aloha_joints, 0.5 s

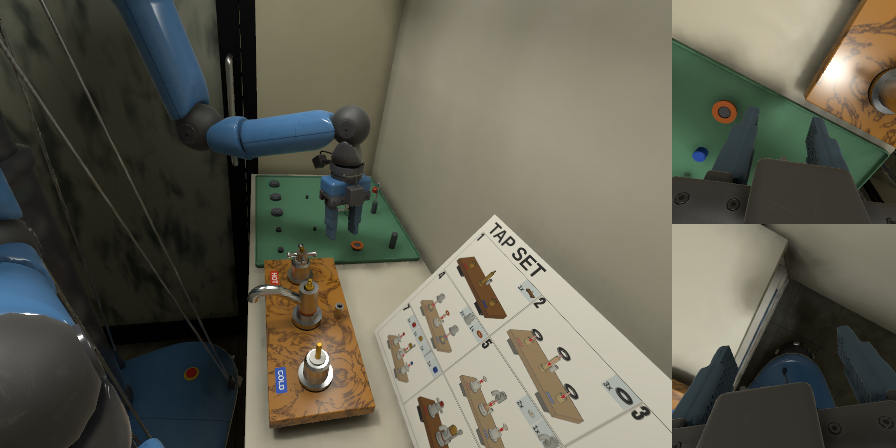R joints 43 -5 121 0 -102 0, 344 -463 132, 18 -16 -97, -68 -73 0, 94. L joints -14 13 95 5 -103 -46, 508 86 99, 5 -11 -99, -88 -47 1, 46. Torso joints 792. Base. Camera 433 -507 511, 8 83 -56, 99 -2 11
[-0.249, 0.223, 1.656, 0.093, -1.803, -0.806, 0.49, 0.758, -0.087, 2.118, 0.008, -1.780, -0.008, 1.00, 0.792, 0.000, 0.000, 0.000]

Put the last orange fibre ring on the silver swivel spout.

[-0.118, 0.323, 1.377, 0.060, -1.644, -0.776, 0.49, 0.760, -0.088, 2.118, 0.008, -1.780, -0.009, 1.00, 0.792, 0.000, 0.000, 0.000]
